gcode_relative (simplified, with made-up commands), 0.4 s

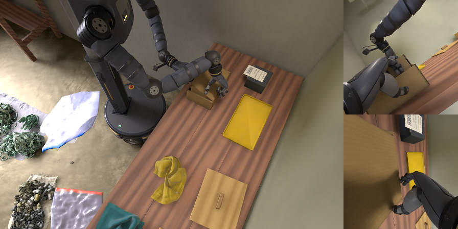R 592 -190 902, -28 -42 -86, 91 19 -38, 70, tips 11 5 124, 24 89 125, 6 89 125, -10 41 66, -22 39 59. L 453 -113 874, 66 -49 -57, -46 34 -82, 46, tips 15 -16 124, 24 -78 125, 6 -76 125, -10 -40 66, -21 -39 59. Base. Camera 504 -862 1915, -10 45 -89, 99 16 -3

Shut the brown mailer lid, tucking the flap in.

T1 G91 G1 X0.0 Y0.0 Z0.0 A0.0 B0.0 C0.0 S69.7
T1 M100 (thumb) 3.5 0.0 -0.3
T1 M100 (index) -1.1 0.2 0.3
T2 G91 G1 X-3.8 Y4.4 Z9.1 A0.7 B0.5 C0.4 S48.8
T2 M100 (middle) 0.1 -1.7 0.2
